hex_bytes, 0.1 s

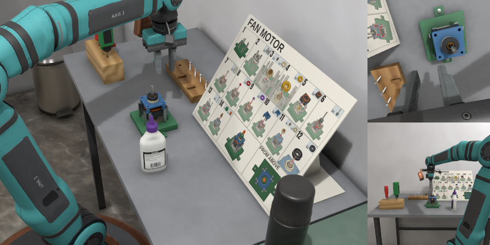R -50 717 1144, -1 100 0, -91 -1 -41, 28. Camera 889, 0 62 78, 100 0 0

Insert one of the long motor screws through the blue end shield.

7A76E9875800800800BEF
